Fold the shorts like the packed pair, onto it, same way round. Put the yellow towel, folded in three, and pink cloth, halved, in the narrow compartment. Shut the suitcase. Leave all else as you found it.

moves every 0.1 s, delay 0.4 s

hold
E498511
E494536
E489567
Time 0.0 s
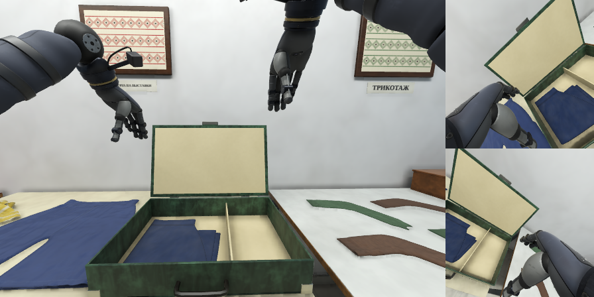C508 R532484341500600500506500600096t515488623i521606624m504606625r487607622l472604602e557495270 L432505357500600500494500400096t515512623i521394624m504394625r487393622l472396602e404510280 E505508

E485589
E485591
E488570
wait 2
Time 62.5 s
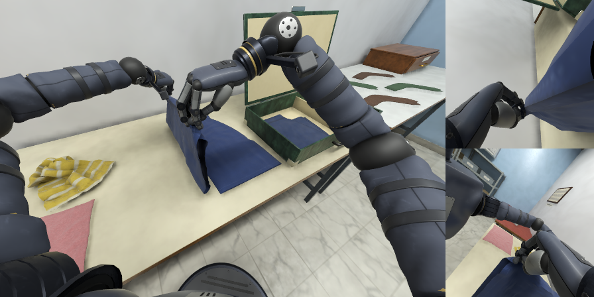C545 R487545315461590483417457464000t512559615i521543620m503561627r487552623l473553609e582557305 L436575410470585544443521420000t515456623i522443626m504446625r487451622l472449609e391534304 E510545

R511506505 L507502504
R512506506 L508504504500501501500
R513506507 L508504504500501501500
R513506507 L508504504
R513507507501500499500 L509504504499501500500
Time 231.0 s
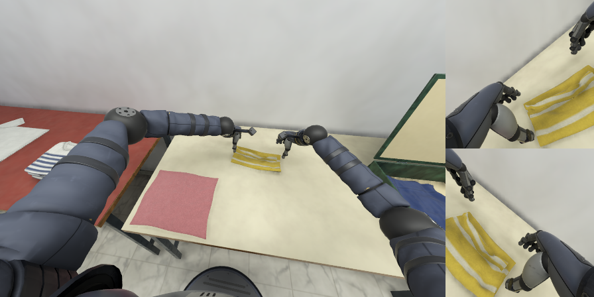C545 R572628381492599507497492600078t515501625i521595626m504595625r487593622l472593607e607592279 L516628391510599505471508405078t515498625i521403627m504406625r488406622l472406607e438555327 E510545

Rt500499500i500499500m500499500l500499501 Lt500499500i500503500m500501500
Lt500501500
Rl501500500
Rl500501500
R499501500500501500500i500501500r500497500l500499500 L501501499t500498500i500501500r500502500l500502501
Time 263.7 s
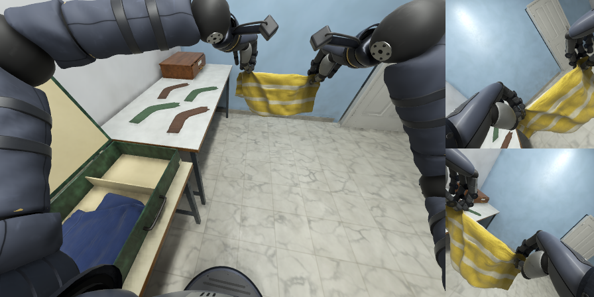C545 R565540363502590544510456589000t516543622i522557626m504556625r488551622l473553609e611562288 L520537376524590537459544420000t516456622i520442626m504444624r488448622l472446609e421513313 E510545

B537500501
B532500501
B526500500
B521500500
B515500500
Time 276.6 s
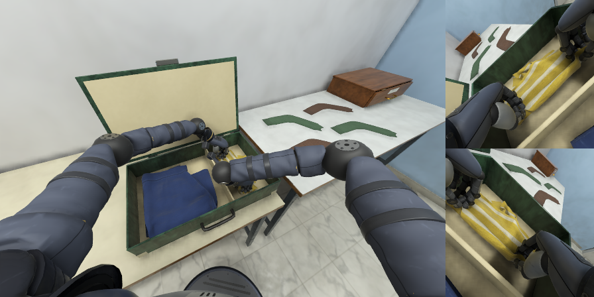C545 R516645338494600500581505558000t516543622i522557626m504555625r488551622l473553609e570564307 L496644380497600495403495474000t516456622i520442626m504444624r488448622l472446609e424573322 E510545

R506479502502500498500 L507477503501500497500
R507477502501500498500e505483500 L507474503500500497500
R506476502501500497500 L506474502500500497500
R506475502502500497500 L505474501501500497500
R506475502502500497500 L504474500501500497500
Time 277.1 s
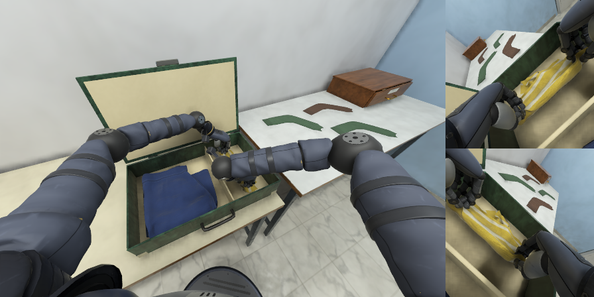C545 R518637339499600503581499559000t516543622i522557626m504555625r488551622l473553609e571559308 L499636382501600497403500474000t516456622i520442626m504444624r488448622l472446609e423569323 E510545

R506474502502499497500 L503473500501499497500e494487500
R506472502502497497500 L502471500501497496500e492484500
R506469501502497497500 L501469500501497496500
R506468500502497498500e509476495 L502468499501497497500
R507468500502496498500 L502468498501496497500
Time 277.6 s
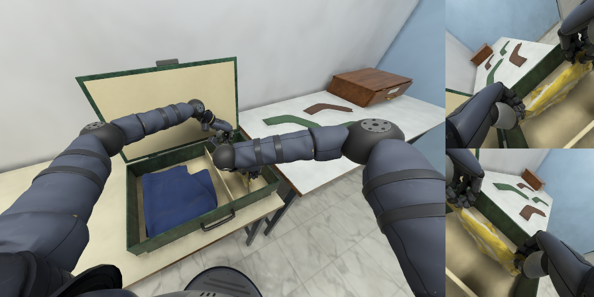C545 R522622341504600507581493559000t516543622i522557626m504556625r488551622l473553609e574550307 L502620383508600499404507474000t516456622i520442626m504444624r488448622l472446609e421564323 E510545

R507469501502496497500 L502470498501496497500
R507474501502497497500 L501474498501497496500
R507478502502496497500 L501478498501496496500
R508482503502493498500 L500482496500493498500
R508485503501490499500e514481490 L500484495500490499500e490482495
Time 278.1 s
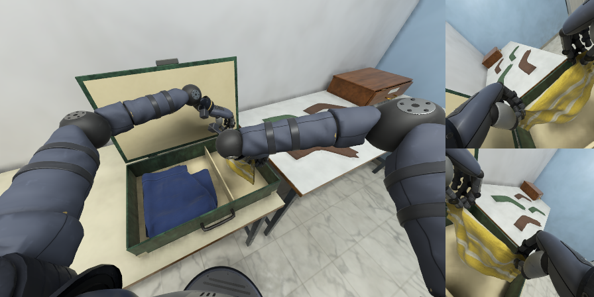C545 R526604341508599512576486563000t516543622i522557626m504555625r488551622l473553609e578539305 L504602383514599502406514468000t516456622i520442626m504444624r488448622l472446609e417556322 E510545

R509487503501488500500e516480488 L500487492501488499500
R509487504501487500500 L499487490501487499500
R509488505501487500500 L498488489501488499500
R509488506501488500500 L497489489500488499500
R510489506501488499500 L496490487500487500500
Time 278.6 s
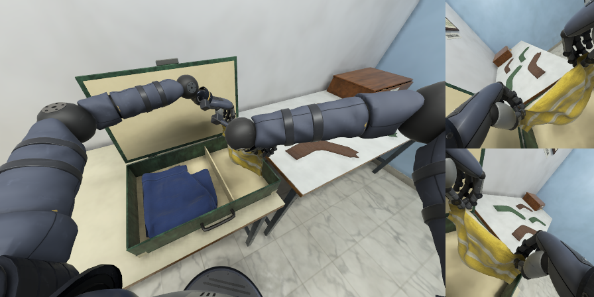C545 R530594343510598516566482573000t516543622i522557626m504555625r488551622l473553609e584530301 L504592381518598505412518456000t516456622i520442626m504444624r488448622l472446609e412550320 E510545

R510490506501488499500 L496490486500487500500
R510491506501488500500 L496490485500488500500
R510491506501487500500 L496491485500488499500
R510491506501487500500 L495492485501487499500
R509492506502488500500e518498485 L495493486501487499500
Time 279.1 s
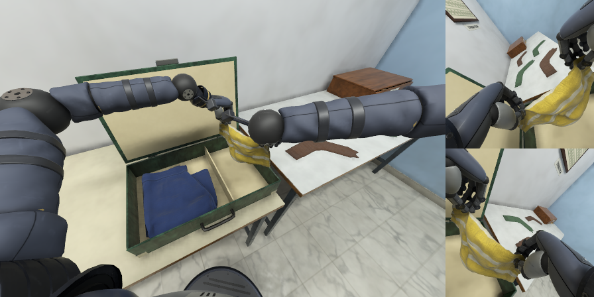C545 R535588346506598519547480586000t516543622i522557626m504555625r488551622l473553609e595525295 L502586375517598511425520437000t516456622i520442626m504444624r488448622l472446609e406540316 E510545

R508493506502488500500 L496493486500488500500
R508493505501488500500 L496493487500488500500
R508494505501488500500 L497493488501487499500
R507495505501487500500 L497494490501487499500
R506495503501487499500 L498495491500488499500e506492501
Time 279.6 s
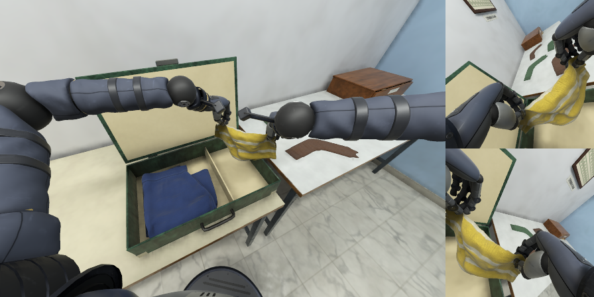C545 R540583350502597523526478594000t516543622i522557626m504555625r488551622l473553609e606525287 L500581367515597516442522421000t516456622i520442626m504444624r488448622l472446609e402536313 E510545

R504496502501489500500 L498496493500489500500
R502498501501493500500 L499498496501493500500
R501499501 L500500498
hold
hold
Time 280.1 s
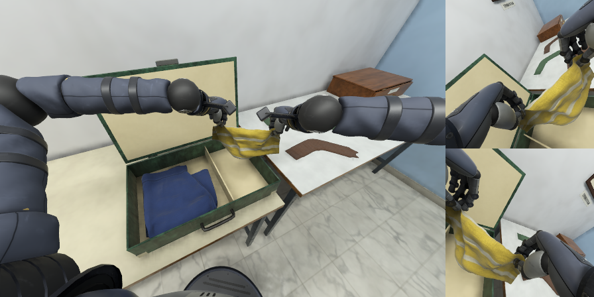C545 R544580352497597524502476597000t516543622i522557626m504555625r488551622l473553609e615527279 L498578361513597521463524410000t516455622i520442626m504444624r488448622l472446609e403533312 E510545

hold
hold
hold
B500500499
B500500494
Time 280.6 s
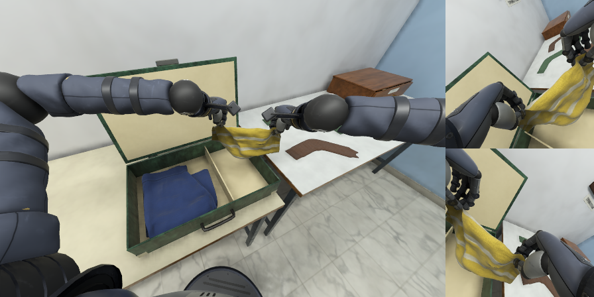C545 R544580353496597525498475597000t516543622i522557626m504555625r488551622l473553609e617528278 L498578361512597522466525409000t516455622i520442626m504444624r488448622l472446609e404532313 E510545

B500500485
B500500474
R502500499 B500500464
L503500499 B500500455
R502500499 B500500448
L501499500 B500500441
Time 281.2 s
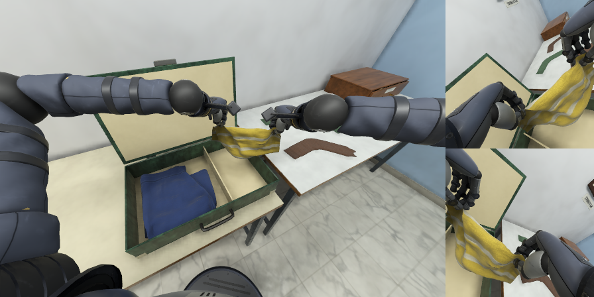C545 R544580353496597525498475597000t516543622i522557626m504555625r488551622l473553609e617528278 L498578361512597522466525409000t516455622i520442626m504444624r488448622l472446609e404532313 E510545

B500500435
B500500429
L501500499 B500500425
B500500422
R501499499500501500500 B500500421
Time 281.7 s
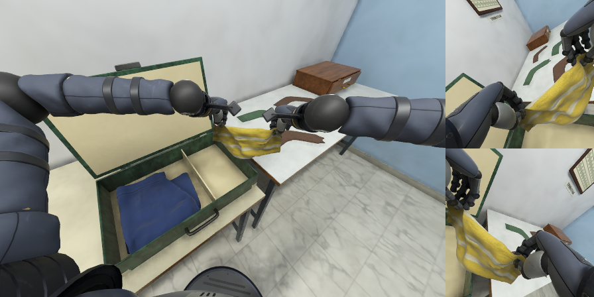C545 R544580353496597525498475597000t516543622i522557626m504555625r488551622l473553609e617528277 L498578361512597522466525409000t516456622i520442626m504444624r488448622l472446609e404532313 E510545

B500500420
B500500420
B500500422
R500500500 B500500426
B500500430
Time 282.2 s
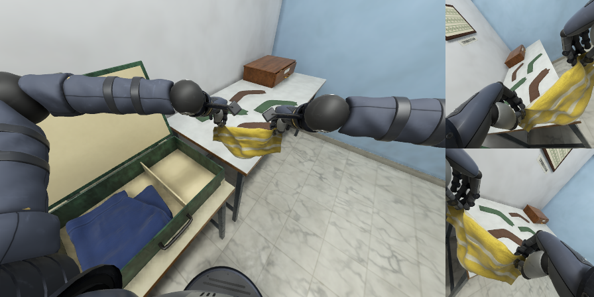C545 R545580353496597525499475597000t516543622i522557626m504555625r488551622l473553609e617528277 L498578361512597522466525409000t516456622i520442626m504444624r488448622l472446609e404532313 E510545

B500500435
B500500442
B500500450
B500500458
R498500500 L498500500 B500500466
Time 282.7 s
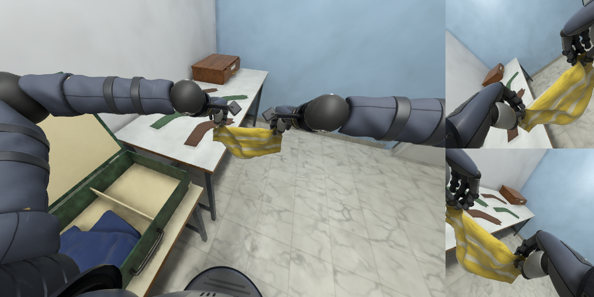C545 R545580353496597525499475597000t516543622i522557626m504555625r488551622l473553609e617528277 L498578361512597522466524409000t516456622i520442626m504444624r488448622l472446609e404532313 E510545

B500500475
B500500485
R498499500 L498500500 B499500495
R498499500499499500500 B494500500
R499499500 B486500501
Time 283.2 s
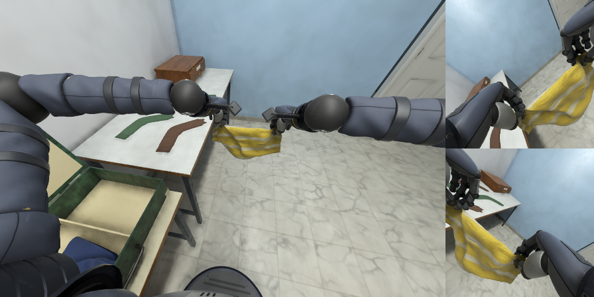C545 R544580353496597525499475597000t516543622i522557626m504555625r488551622l473553609e617528276 L498578361512597522466525409000t516456622i520442626m504444624r488448622l472446609e405532314 E510545

B476500500
L500497496 B467500500
B459500500
B452500500
B445500500
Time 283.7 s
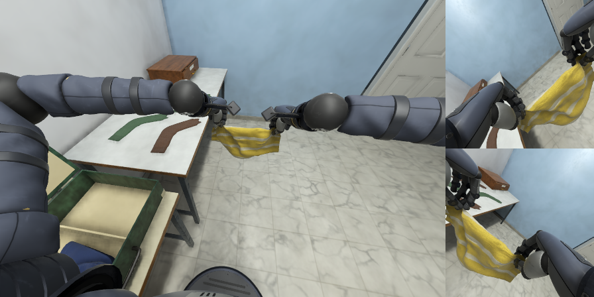C545 R544580352496597523498477597000t516543622i522557626m504555625r488551622l473553609e616528276 L498578360512597522466524409000t516456622i520442626m504444624r488448622l472446609e403532311 E510545

B439500500
B436500500
R500499498501500500500 B433500500
R500500499 B432500500
B432500500
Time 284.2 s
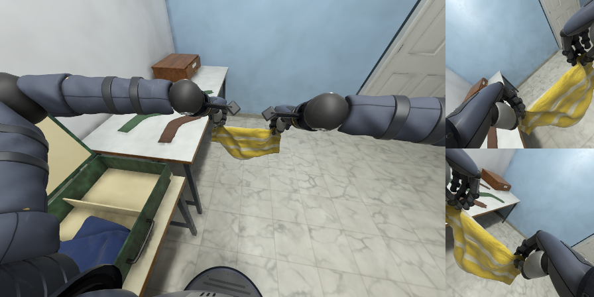C545 R544580353496597524498476597000t516543622i522557626m504555625r488551622l473553609e617528277 L498578361512597522466524409000t516456622i520442626m504444624r488448622l472446609e404532312 E510545

B433500500
B436500500
B440500500
B445500500
B451500500
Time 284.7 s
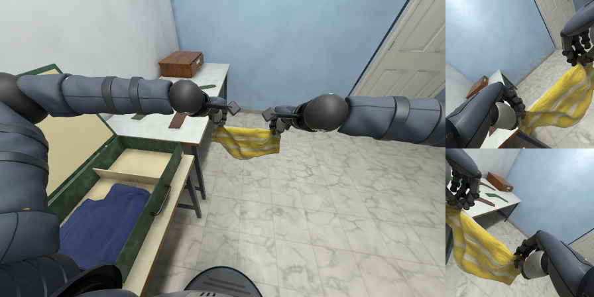C545 R544580353496597524498475597000t516543622i522557626m504555625r488551622l473553609e617528278 L498578361512597522466525409000t516456622i520442626m504444624r488448622l472446609e404532313 E510545

B459500500
B468500500
B477500500
B486500500
hold
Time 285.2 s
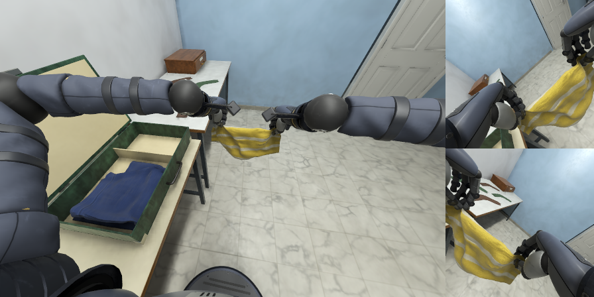C545 R544580353496597525498475597000t516543622i522557626m504555625r488551622l473553609e617528278 L498578361512597522466525409000t516456622i520442626m504444624r488448622l472446609e404532313 E510545

B499500504
B500500510
B500500518
B500500525
R498499499 L498499499 B500500532
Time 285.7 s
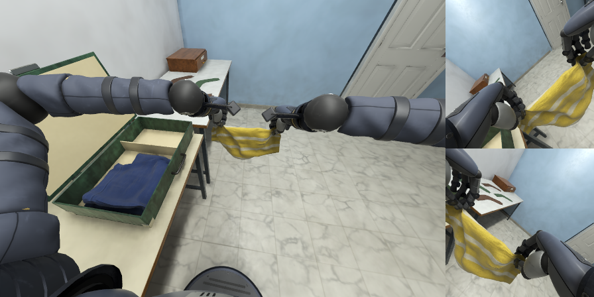C545 R544580353496597525498475597000t516543622i522557626m504555625r488551622l473553609e617528278 L498578361512597522466525409000t516456622i520442626m504444624r488448622l472446609e404532313 E510545

B500500538
R499500501 B500500543
B500500549
B500500554
B500500560
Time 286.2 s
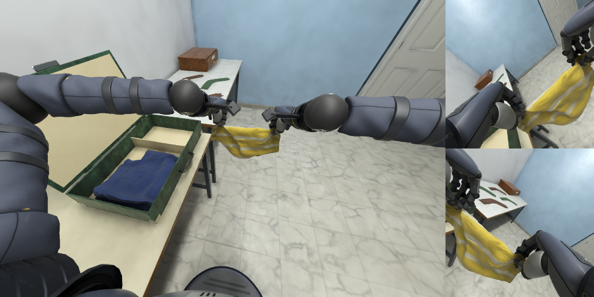C545 R544580353496597524498475597000t516543622i522557626m504555625r488551622l473553609e617528278 L498578361512597522466525409000t516456622i520442626m504444624r488448622l472446609e404532313 E510545

L498500500500499500500 B500500564
R499500500 B500500568
B500500572
B500500576
B500500578
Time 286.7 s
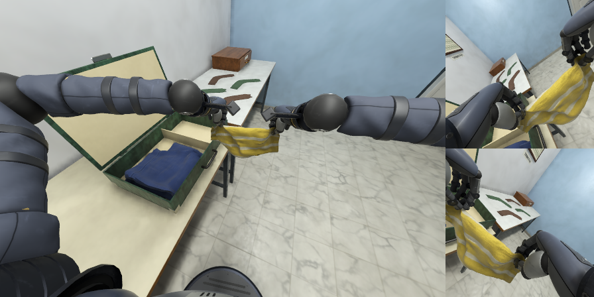C545 R544580353496597524498476597000t516543622i522557626m504555625r488551622l473553609e617528278 L498578361512597522466525409000t516456622i520442626m504444624r488448622l472446609e403532313 E510545

R499499500 B500500580
B500500582
B500500584
B500500584
B500500584
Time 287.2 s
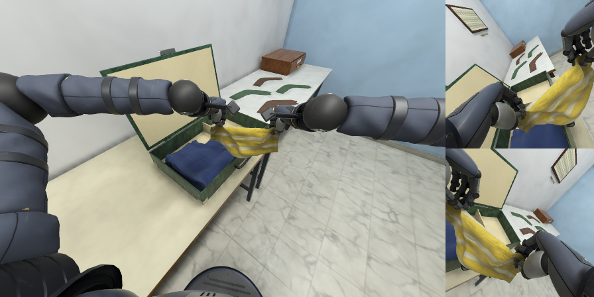C545 R544580353496597524498476597000t516543622i522557626m504555625r488551622l473553609e617528278 L497578361511597522467524409000t516456622i520442626m504444624r488448622l472446609e403532312 E510545

B500500583
B500500582
B500500580
B500500577
B500500574
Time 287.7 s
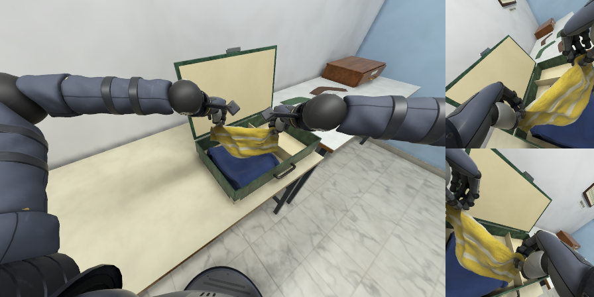C545 R543580353496597524498476597000t516543622i522557626m504555625r488551622l473553609e616528278 L497578361512597522467524409000t516456622i520442626m504444624r488448622l472446609e404532312 E510545

B500500571
B500500568
B500500563
R501500499 B500500558
B500500552
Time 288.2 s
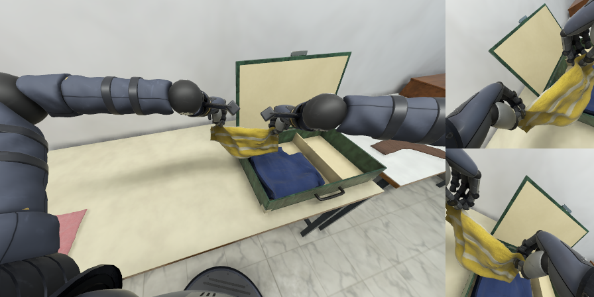C545 R544580353496597524498476597000t516543622i522557626m504555625r488551622l473553609e617528278 L497578361512597522467525409000t516455622i520442626m504444624r488448622l472446609e404532312 E510545

L501500499 B500500547
B500500541
B500500535
L501499500 B500500528
R501500499 B500500522
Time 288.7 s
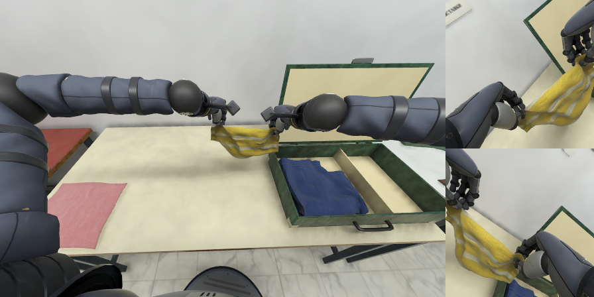C545 R544580353496597524498476597000t516543622i522557626m504555624r488551622l473553609e617528278 L497578361512597522467525409000t516455622i520442626m504444624r488448622l472446609e404532313 E510545

B500500515
R502499499 L502500499 B500500508
hold
L501500500
R500500500
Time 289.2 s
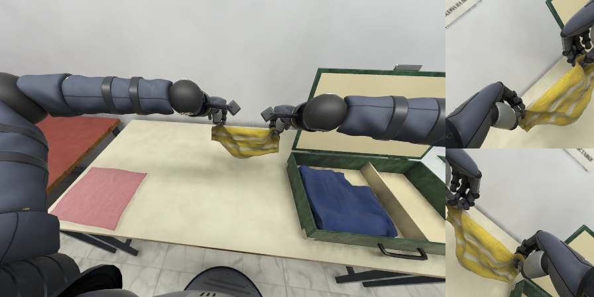C545 R544580353496597524498476597000t517543622i522557626m504555624r488551622l473553609e617528278 L498578361512597522467525409000t516455622i520442626m504444624r488448622l472446609e404532313 E510545

hold
hold
hold
hold
R499504504 L498504504
